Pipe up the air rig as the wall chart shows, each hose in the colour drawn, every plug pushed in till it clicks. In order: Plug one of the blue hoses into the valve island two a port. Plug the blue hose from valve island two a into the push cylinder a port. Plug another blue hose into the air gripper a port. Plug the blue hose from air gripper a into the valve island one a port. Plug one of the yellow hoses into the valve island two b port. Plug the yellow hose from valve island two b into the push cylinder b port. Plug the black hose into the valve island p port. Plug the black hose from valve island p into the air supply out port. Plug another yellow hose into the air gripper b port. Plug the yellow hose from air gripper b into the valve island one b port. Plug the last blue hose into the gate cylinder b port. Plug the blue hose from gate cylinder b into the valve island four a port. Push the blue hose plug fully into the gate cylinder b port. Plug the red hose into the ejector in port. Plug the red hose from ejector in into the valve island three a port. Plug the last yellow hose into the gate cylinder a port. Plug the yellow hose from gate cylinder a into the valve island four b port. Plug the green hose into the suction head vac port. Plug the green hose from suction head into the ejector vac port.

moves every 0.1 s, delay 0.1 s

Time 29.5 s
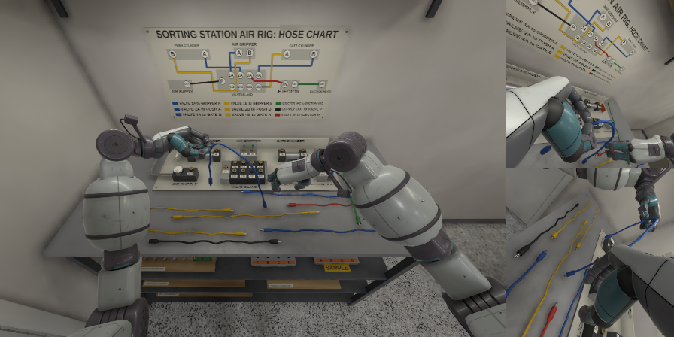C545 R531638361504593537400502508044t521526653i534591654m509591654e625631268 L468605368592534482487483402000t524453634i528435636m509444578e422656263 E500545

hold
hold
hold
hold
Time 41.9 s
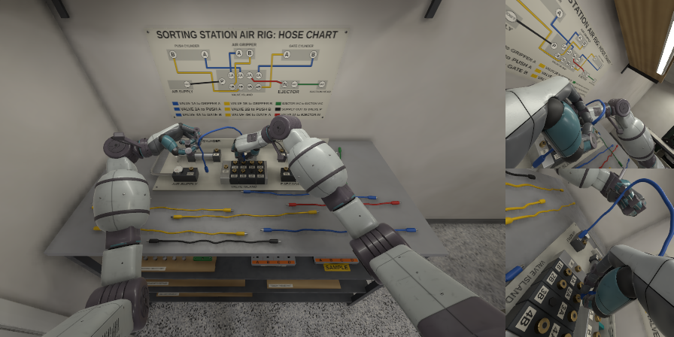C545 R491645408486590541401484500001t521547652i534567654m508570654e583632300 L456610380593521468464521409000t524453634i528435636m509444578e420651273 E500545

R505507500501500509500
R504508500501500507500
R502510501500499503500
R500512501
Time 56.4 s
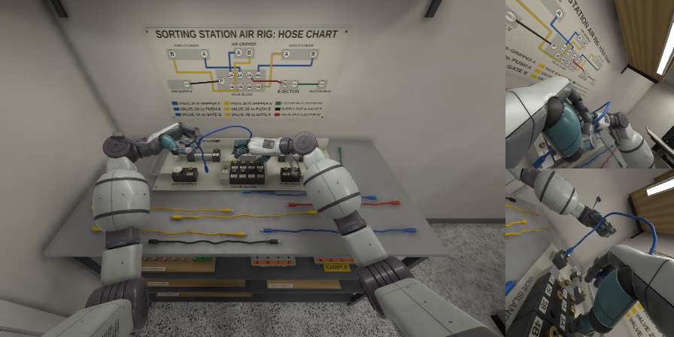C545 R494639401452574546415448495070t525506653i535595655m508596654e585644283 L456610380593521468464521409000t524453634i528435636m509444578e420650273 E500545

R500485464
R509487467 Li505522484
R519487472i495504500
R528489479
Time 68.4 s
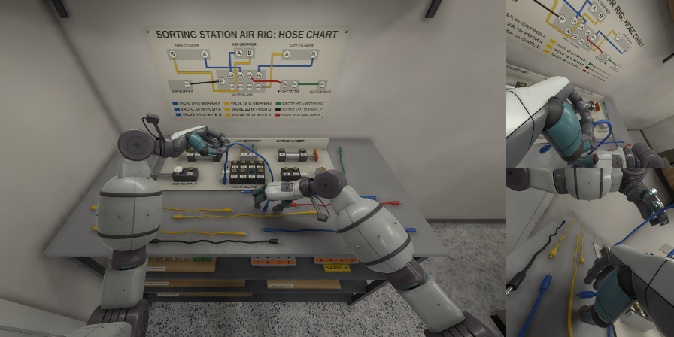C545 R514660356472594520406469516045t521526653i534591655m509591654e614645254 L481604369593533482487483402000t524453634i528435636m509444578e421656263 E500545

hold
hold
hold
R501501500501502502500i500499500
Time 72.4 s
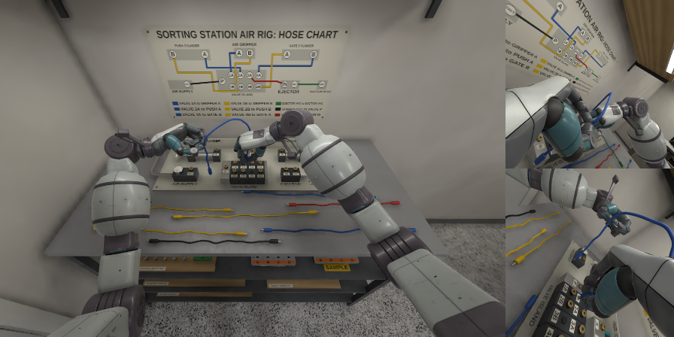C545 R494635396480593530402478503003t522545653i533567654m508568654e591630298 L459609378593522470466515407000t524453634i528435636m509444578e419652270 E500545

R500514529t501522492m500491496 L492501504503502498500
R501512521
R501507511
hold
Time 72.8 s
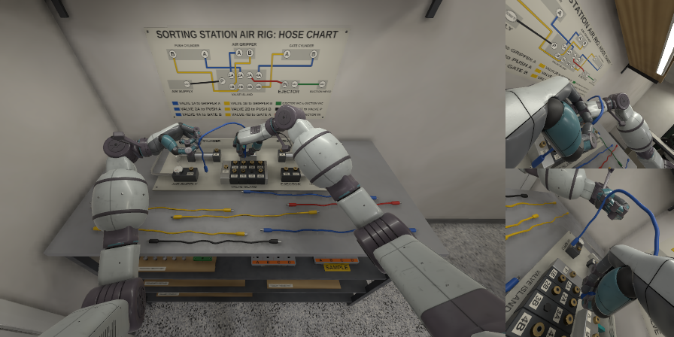C545 R492640408480593529402479502003t522545653i533567654m508568654e585626305 L455610380592520468464521409000t524453634i528435636m509444578e418650273 E500545

hold
hold
hold
hold
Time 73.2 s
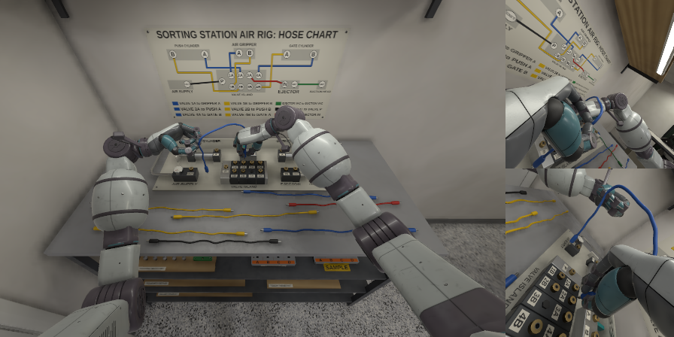C545 R492641410480593530402479502003t522545653i533567654m508568654e584626305 L455610380592520468464521409000t524453634i528435636m509444578e418650273 E500545

hold
hold
hold
R500500499501500499500
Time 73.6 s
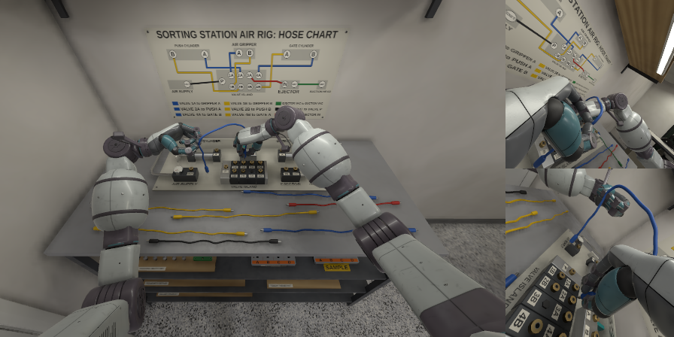C545 R492641409480593530402479502003t522545653i533567654m508568654e584627305 L455610380592520468464521409000t524453634i528435636m509444578e418650273 E500545

R500501497503500497500
R500503495505500496500
R500504494505500496500
R500503494505500496500
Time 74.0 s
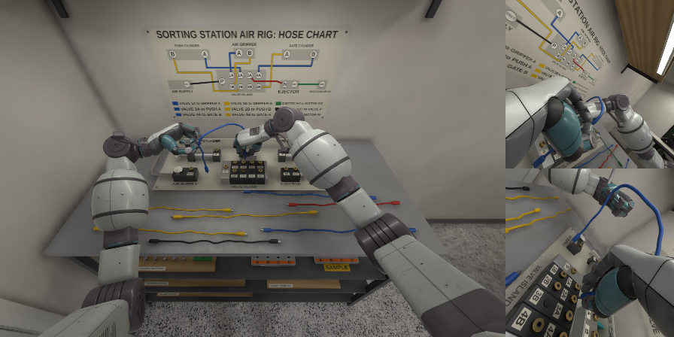C545 R492642409484593534402482501003t522545653i533567654m508568654e586627304 L455610380592520468464521409000t524453634i528435636m509444578e418650273 E500545

R500503494505500496500
R499504495504500496500
R499504498
R499502502501500499500
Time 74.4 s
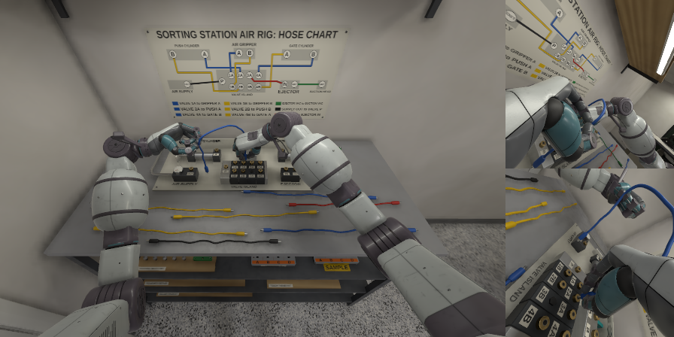C545 R492643407489591540401488500003t522545653i533567654m508568654e587628302 L455610380592520468464521409000t524453634i528435636m509444578e418650273 E500545

R498502503
R498502502
R498502502
R498502502
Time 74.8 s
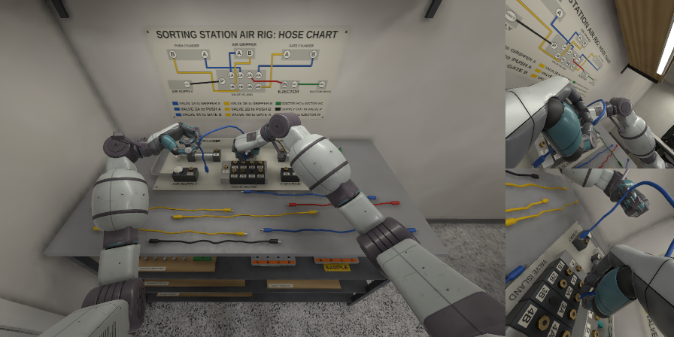C545 R492644407490591541401489500003t522545653i533567654m508568654e587628302 L455610380592520468464521409000t524453634i528435636m509444578e418650273 E500545

R498502502
R498502502
R498502502
R498502502
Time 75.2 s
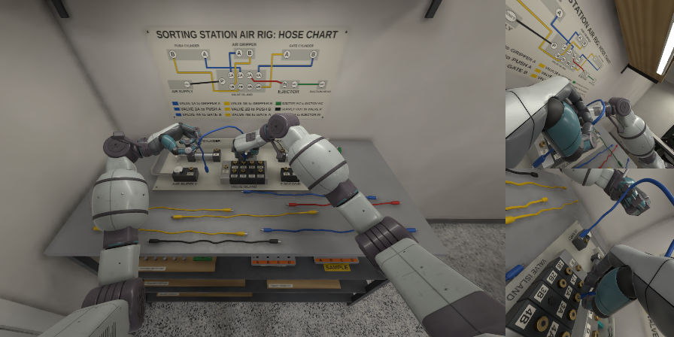C545 R491645408490591541401489500003t522545653i533567654m508568654e586628303 L455610380592520468464521409000t524453634i528435636m509444578e418650273 E500545

R498502502
R498502502
R498502502
R498503502
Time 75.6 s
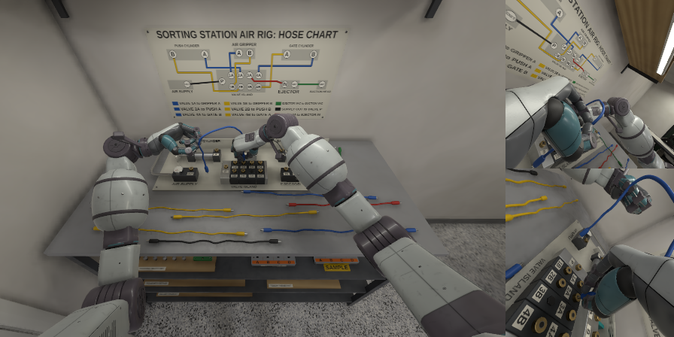C545 R490646409490591541401489500003t522545653i533567654m508568654e585628303 L455610380592520468464521409000t524453634i528435636m509444578e418650273 E500545

R498503502
R500500500
Rt501522492i498491497
R500500501
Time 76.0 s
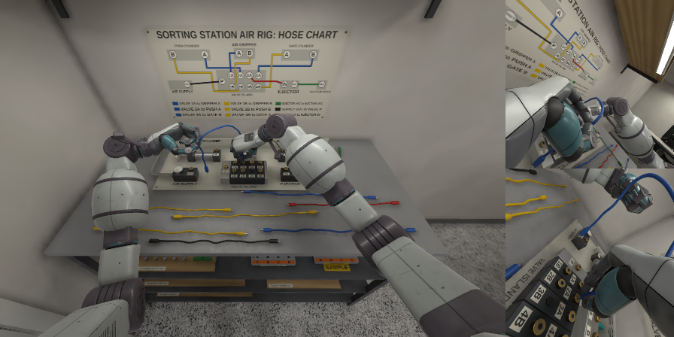C545 R490646410490591541401489500002t521545653i533566654m509569655e584628304 L455610380592520468464521409000t524453634i528435636m509444578e418650273 E500545

hold
hold
hold
R500502501
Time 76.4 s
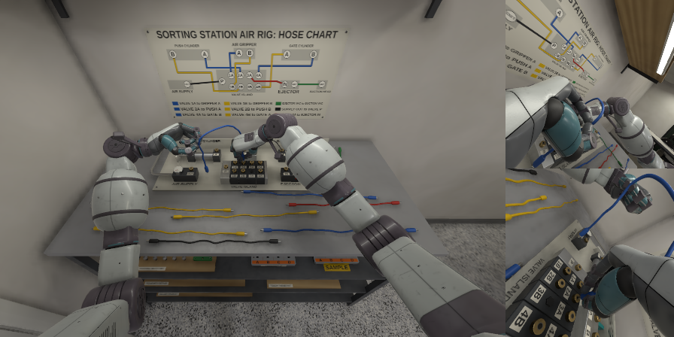C545 R490646409490591541401489500002t521545653i534567654m509569654e584628304 L455610380592520468464521409000t524453634i528435636m509444578e418650273 E500545

R501504501
R501504500
hold
R500503501
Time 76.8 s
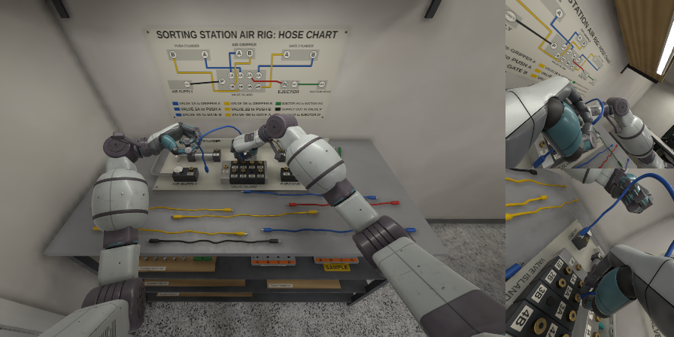C545 R490646410490591541401489500002t521545653i534566654m509569655e584628303 L455610380592520468464521409000t524453634i528435636m509444578e418650273 E500545

hold
hold
hold
hold
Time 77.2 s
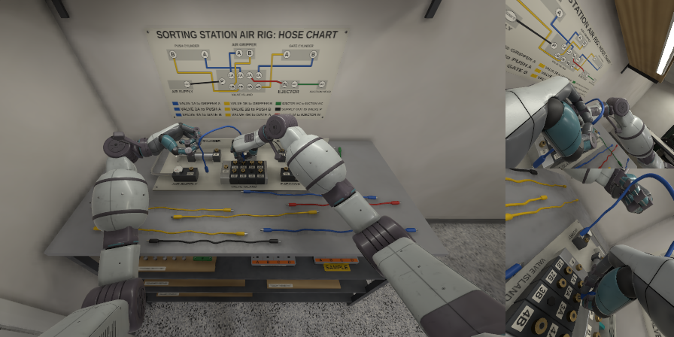C545 R490646409490591541401489500002t521545653i534566654m509569655e584628303 L455610380592520468464521409000t524453634i528435636m509444578e418650273 E500545

hold
R503503501501500507500
R505503500502500513500
R506506500502500510500m499489494
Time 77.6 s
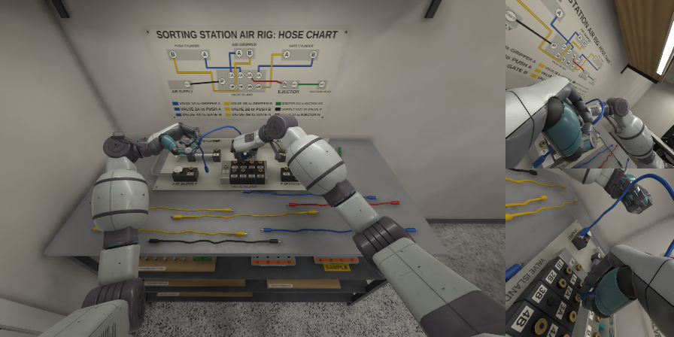C545 R490646409487590541401486500002t521545653i534566654m509569655e585629302 L456610380592520468464521409000t524453634i528435636m509444578e418650273 E500545

R502507501
R500509501
R499511501
R499512502
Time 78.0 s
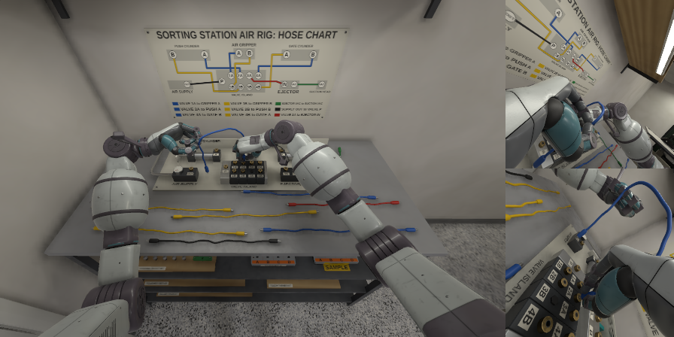C545 R491647409479588543403477500002t521545653i534566654m508569654e586632299 L455610381592521468464521409000t524453634i528435636m509444578e418650273 E500545

R500513502
R500513502t503521492i498490496m500490495
hold
hold
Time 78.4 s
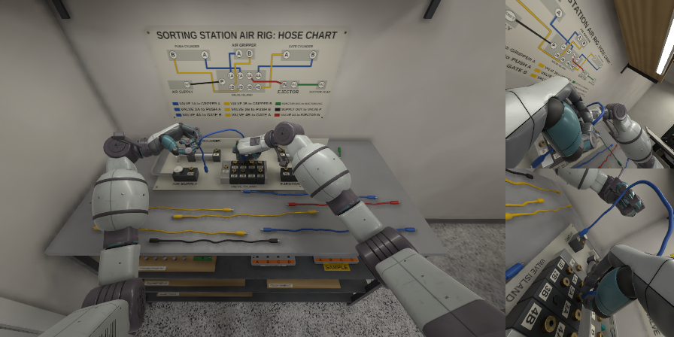C545 R491648410479588543403477500001t520547652i534566654m508570654e586633299 L455610381592520468464521409000t524453634i528435636m509444578e418650274 E500545

hold
hold
R499510502500500500500
hold
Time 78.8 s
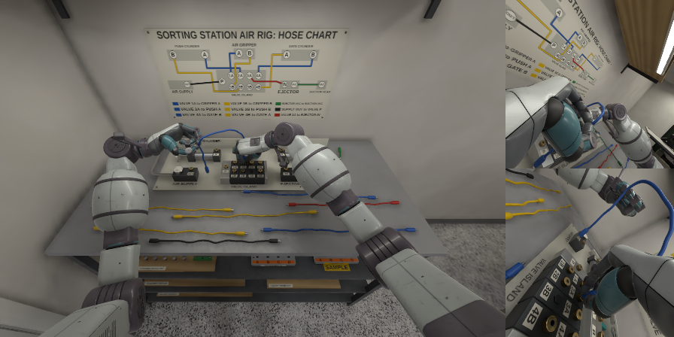C545 R491649409479588543403477500000t519547652i534566654m508570654e586633298 L455610380592520468464521409000t524453634i528435636m509444578e418650273 E500545

hold
R499509503
hold
hold
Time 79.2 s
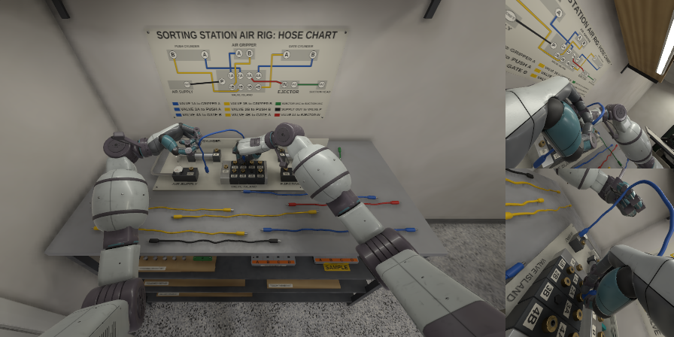C545 R491649409478587543403476500000t519548652i534566654m508571655e586633298 L455610380592520468464521409000t524453634i528435636m509444578e418650274 E500545

R500510501503500500500
R500510499506500500500t505521492i497490496m500487494
R500510499
R500508501502500500500
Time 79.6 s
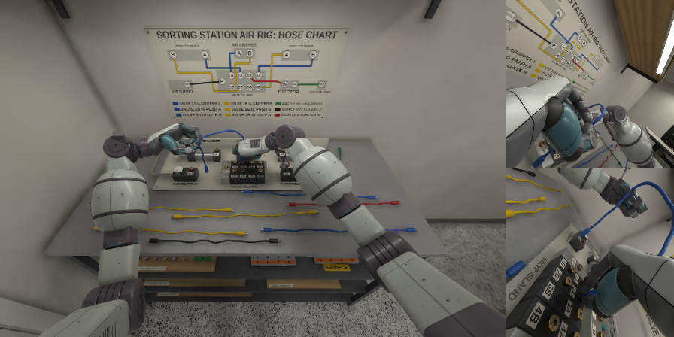C545 R491649409478586547403476499000t519548652i535566654m508571655e587635296 L455610380592520468464521409000t524453634i528435636m509444578e418650273 E500545

hold
R500509501
R500510501
hold
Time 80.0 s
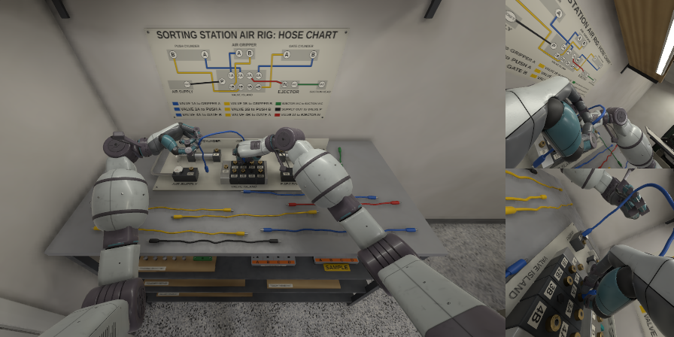C545 R491650409478585548403476498000t519548652i535566654m509571655e587635295 L455610380592520468464521409000t524453634i528435636m509444578e418650273 E500545

hold
hold
hold
R500505502t503514496i498493498m499491496
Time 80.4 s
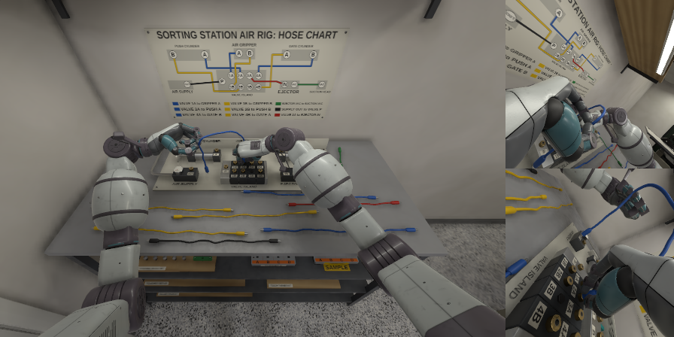C545 R491650409478584549403476498000t519548652i535566654m509571655e587635295 L455610380592520468464521409000t524453634i528435636m509444578e418650273 E500545

R500502501t501503499i499498499m500498499
R500501501t500499500i500501500m500501500
hold
Rt500499500i500501500
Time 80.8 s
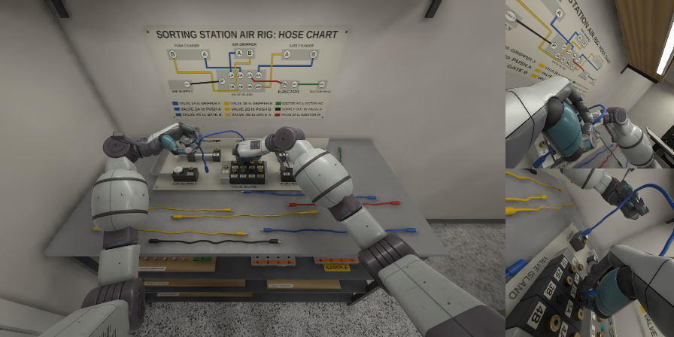C545 R491649408478585548403476498003t519546652i535567654m509573656e588635295 L455610380592520468464521409000t524453634i528435636m509444578e418650273 E500545

Ri500501500m500500499
Rt500497500i500504500m500503499
R500499500t501491500i501513500m500507499
R499487497t502486501i499517500m500511499
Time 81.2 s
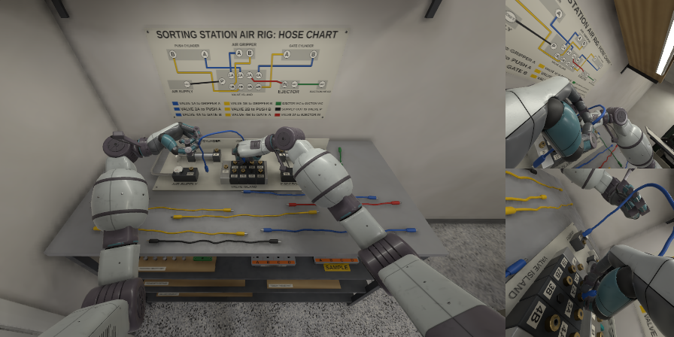C545 R491649408478585548403476498008t519544652i535569654m509575655e588635295 L455609380592520468464521409000t524453634i528435636m509444578e418650273 E500545

R497473491t502490501i498514500m500508499
R492467476t501496501i498505500m500503500
R489470464500499500500m500499500
R487478460502495498500t501501500i500498500
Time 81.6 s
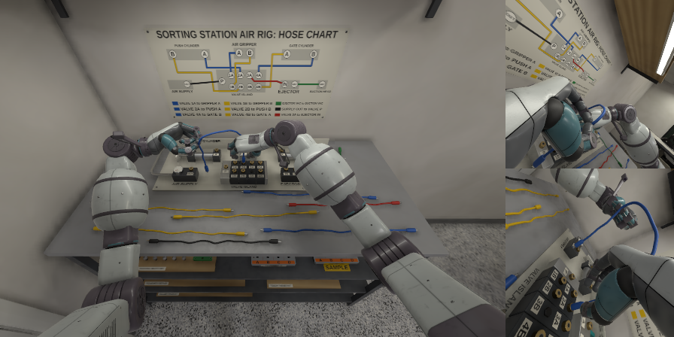C545 R489639402478585549403476498031t521533653i533584654m509584654e589634295 L455610380592520468464521409000t524453634i528435636m509444578e418650273 E500545

R487482465504490496500
R487486469506485494500
R487487472507483494500
R487489473506484494500
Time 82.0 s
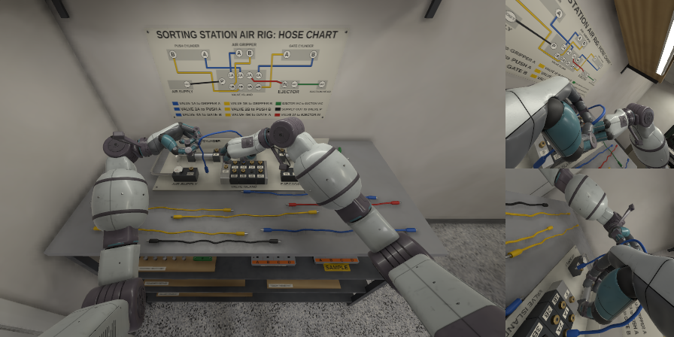C545 R484631388476582551403483482028t521534653i533583654m509583654e593633294 L455610380592520468464521409000t524453634i528435636m509444578e418650273 E500545

R489490476506485494500
R491491480505488495500
R493493485503491497500e498497505
R495496492501494498500
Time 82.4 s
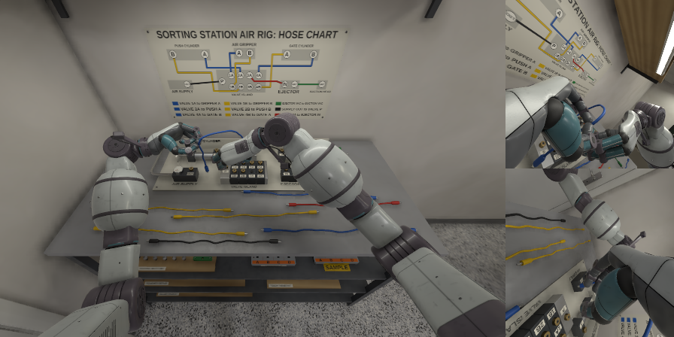C545 R480626378472580554407493463028t521534653i533583654m509583654e595630297 L455610380592520468464521409000t524453634i528435636m509444578e418650273 E500545

hold
hold
hold
hold
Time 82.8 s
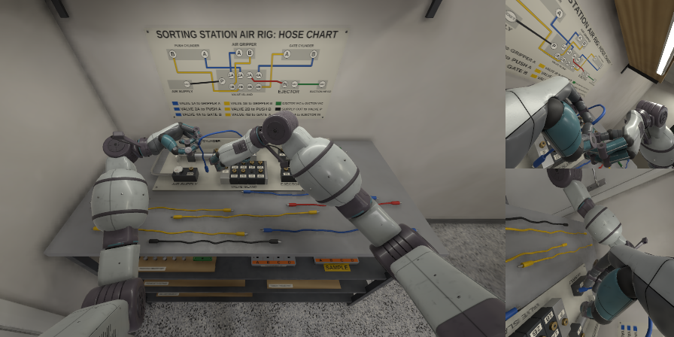C545 R479625377471580553409494459028t521534653i533583654m509583654e594629298 L455610380592520468464521409000t524453634i528435636m509444578e418650273 E500545

hold
hold
hold
hold
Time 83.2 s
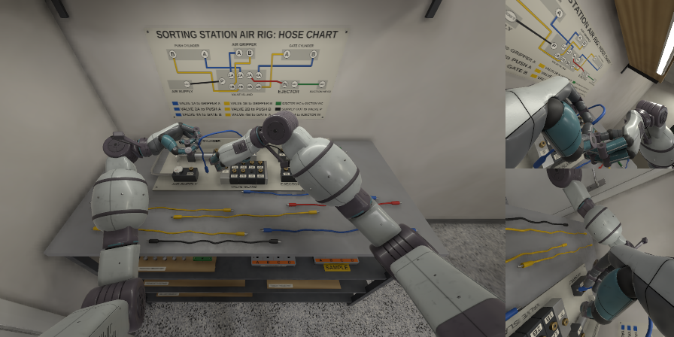C545 R479625377471580553409494459028t521534653i533583654m509583654e594629298 L455610380592520468464521409000t524453634i528435636m509444578e418650273 E500545

R489506497501500501500t500496500i500503500m500503500
R477511495503500501500
R468516494504500501500
R465516496504500502500
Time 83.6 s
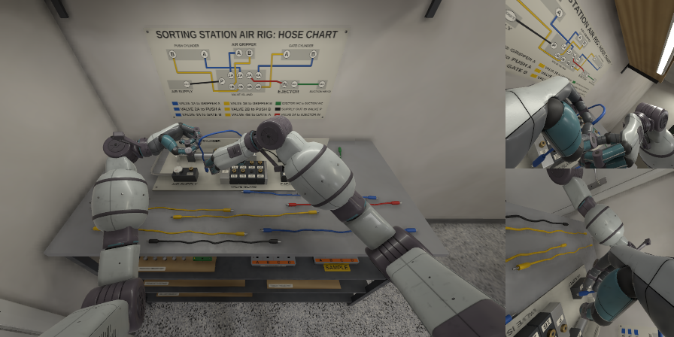C545 R473628376471578555409494459034t521531653i533585654m509585654e592631297 L455610380592520468464521409000t524453634i528435636m509444578e418650273 E500545

R467520503504500502500
R471521512
R479519520
R486516523
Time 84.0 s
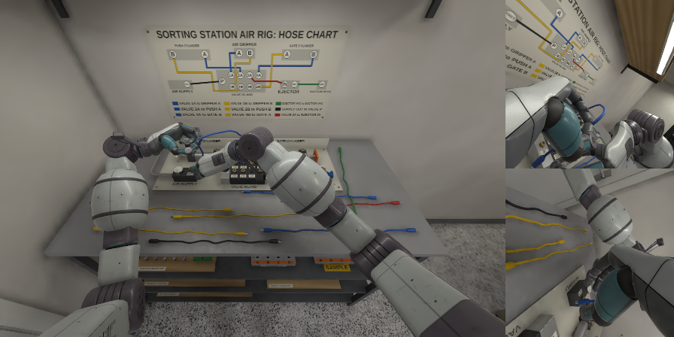C545 R460636379469575558409494459035t521530653i533585654m509586654e583635297 L456610380592520468464521409000t524453634i528435636m509444578e418650273 E500545

R492513520
R495509515
R498504508
R499501503
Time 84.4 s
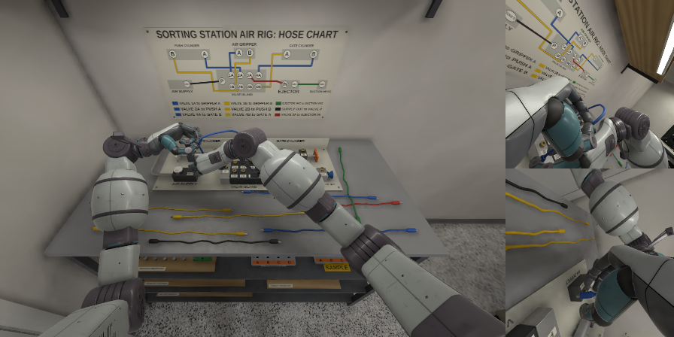C545 R456641386469575558409494459035t521530653i533585654m509586654e577634300 L455610380592520468464521409000t524453634i528435636m509444578e418650273 E500545

hold
hold
R500499500501501500500t500504500i500498500m500497500
R499499500t500505500i500496500m500495500
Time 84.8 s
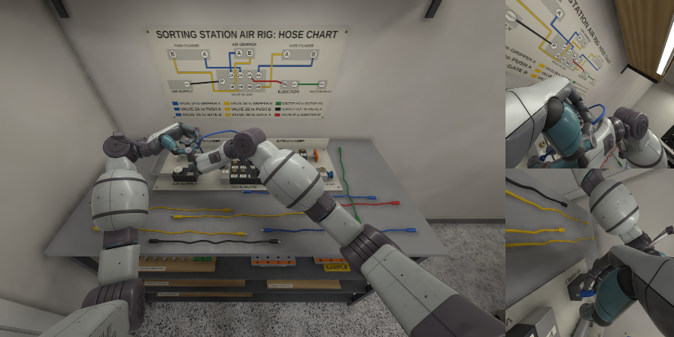C545 R456641387469575558409494459035t521530653i533585654m509586654e577634300 L455610380592520468464521409000t524453634i528435636m509444578e418650273 E500545

R499500500501500499500t500505500
R500500500t500504500i500496500m500495500
Rt500503500i500496500m500495500
Rt500503500m500495500
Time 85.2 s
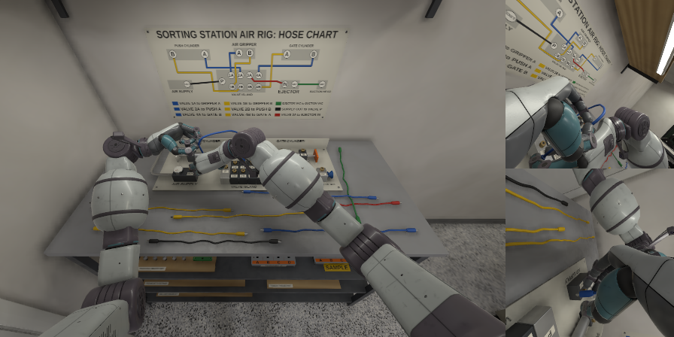C545 R456641387470575559409496459024t522536653i533581654m509580654e577634300 L455610380592520468464521409000t524453634i528435636m509444578e418650273 E500545

Rt500503500i500496500m500495500
Rt500504500i500496500m500495500
Ri500496500m500495500
Rt500504500i500496500m500495500
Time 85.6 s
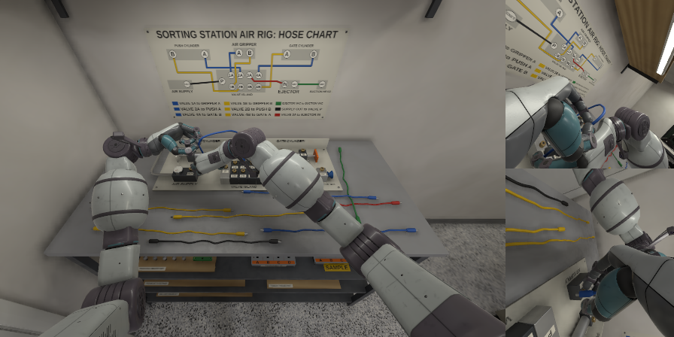C545 R456641387470575559409495459015t522540653i534576654m509573654e577634300 L455610380592520468464521409000t524453634i528435636m509444578e418650273 E500545

Rt500504500i500496500m500495500
Rt500504500i500496500m500495500
Rt500504500i500496500m500495500
Rt500503499i500499499m500499499
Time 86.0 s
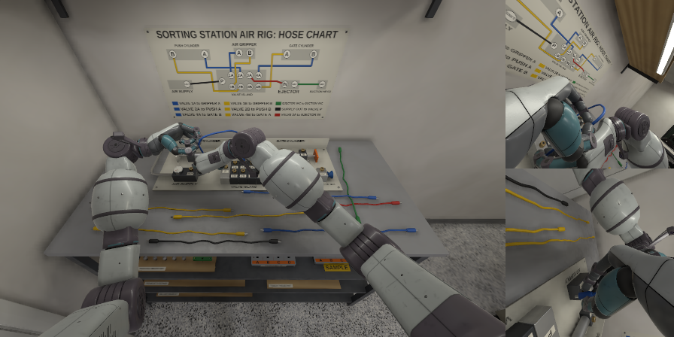C545 R456641387470575559409495459006t522543653i534572655m509568655e577634300 L455610380592520468464521409000t524453634i528435636m509444578e418650273 E500545

Rt501512496i499495498m499496497
Rt502520492i498492496m499492495
Rt502521492i498489496m499491495
Ri498488496m500493497
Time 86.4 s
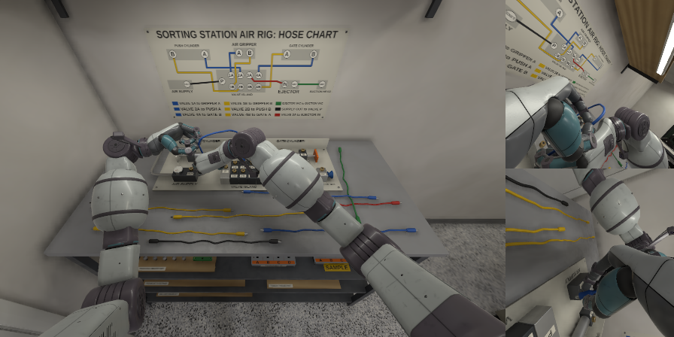C545 R456641387470575559409496459000t521548652i534573654m508564652e577634300 L455610380592520468464521409000t524453634i528435636m509444578e418650273 E500545

Ri498488496
Rt502511497i498492498m500498500
Ri498491497 Lt502484491i503515490m500500502
Rt502512496 L499500500t500504501i499493500m500501507
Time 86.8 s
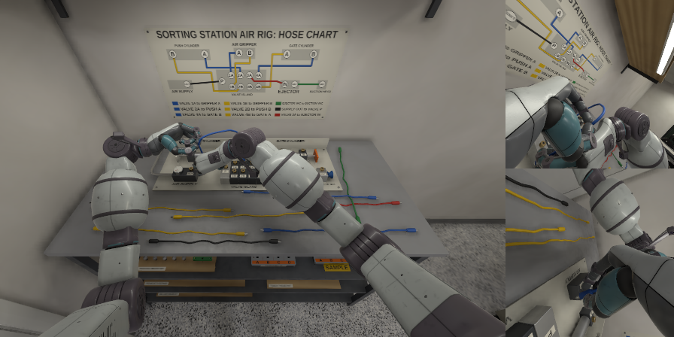C545 R456641387470575559409495459000t521548652i535573655m509562652e577634300 L455610380592520468464521409000t524453634i528435636m509444578e418650273 E500545

Rm500496499 Lt499522505i496473505m500501513
L499499501t499524505i495468505
L499499501t499522504m499500507
L498500501t499512502i499490501
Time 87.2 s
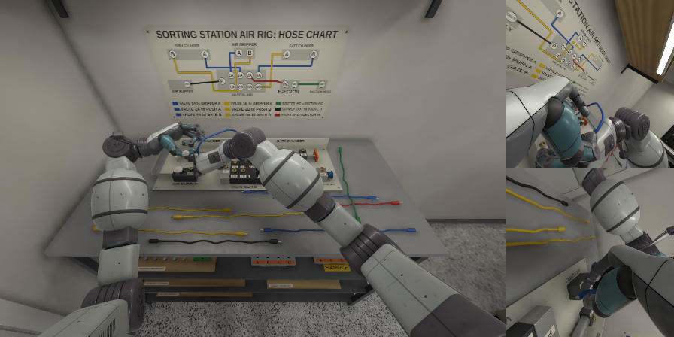C545 R456641387470575559409495459000t521548652i535573655m509562653e577634300 L455610380592520468464521409025t523473639i524408641m509446591e418650273 E500545

Rt502513496i497490497m499496498 L493500500t500505501i500498500m500500502
L485498500t499502500m500500501
Rt502514496i497489497 L476497500t501500500
L468497500
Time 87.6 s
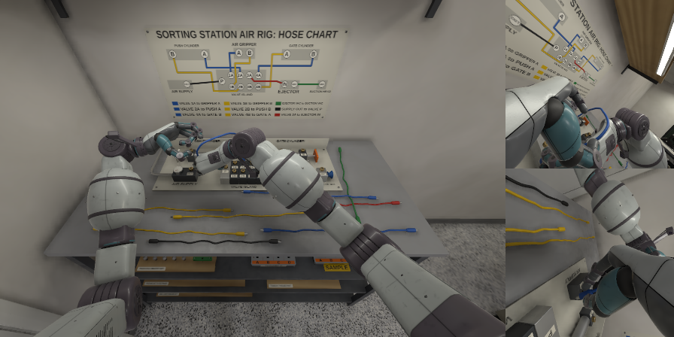C545 R456641387470575559409495459000t521548652i534573655m508562653e577634300 L451609380592520468464521409035t522480640i523403641m508446593e416649273 E500545

R500499502499504501500 L460499497
R500498504497509502500 L454499494
R500496504496513503500e491509492 L460501492500498505500
R500495505495515504500 L471502490501495512500
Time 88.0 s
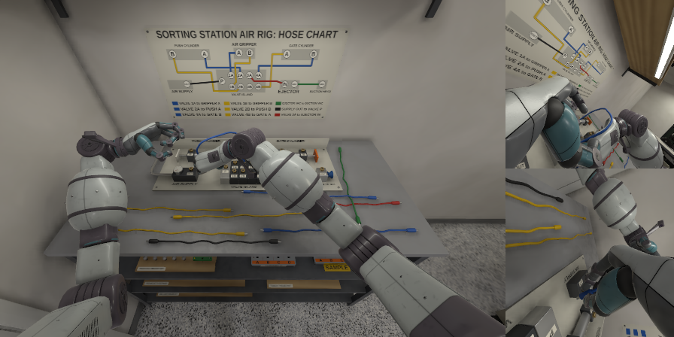C545 R456640388473576559406493467000t520549652i534573655m508561653e576634299 L434609379592521468464521409035t524480640i523403641m508446593e408646273 E500545

R501495505494517504500t503515495i498488496m500495498e494505495 L480504487501493516500
R501495506494518504500e500499500 L483506485501493518500
R501494507495518504500t503517493i498487495m500494497e497500500 L483507484501493518500
R501495507495518504500t503515495i497488496m500495498e495501500 L483508483502493517500
